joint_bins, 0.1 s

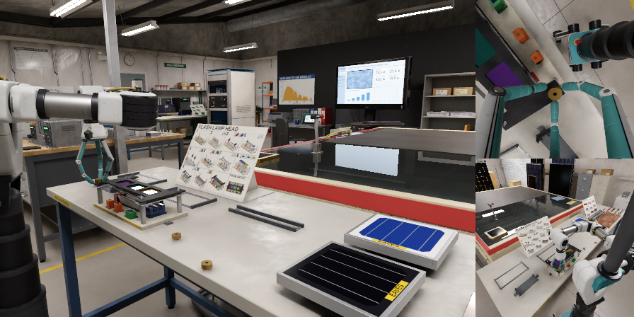R joints 86 13 -84 120 -93 97 146, 278 68 100, 0 0 -100, -78 63 0, 33, tips 0 -23 199, 19 11 200, -20 11 200. Torso joints 379. Base. Camera 355 -1173 374, 34 92 -18, 94 -35 -2

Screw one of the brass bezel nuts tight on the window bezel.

128 128 127 128 128 127 84 47 128 128 128 128 128 128 128 128 128 128 128 128 128
